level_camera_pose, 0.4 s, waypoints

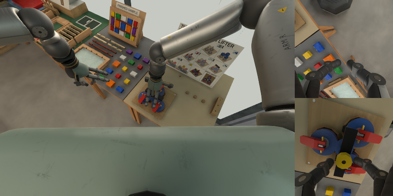R 44 613 330, 0 100 0, -26 0 -97, 41, tips 0 -30 145, 23 102 129, 0 28 147, -23 103 129. L -314 508 326, 0 100 0, -95 0 -31, 10, tips 0 15 145, 23 -102 129, 0 -13 146, -23 -102 129. Base. Camera 729, 0 91 42, 100 0 0
R511653333500600500474500403041t500500500i500500500m500500500r500500500 L421627331500600500405500469010t500500500i500500500m500500500r500500500 B500500500

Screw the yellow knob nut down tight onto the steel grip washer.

R511653332500600501563500422041m500501500r500499500 L422627331500600500405500469010t500500499i500499500
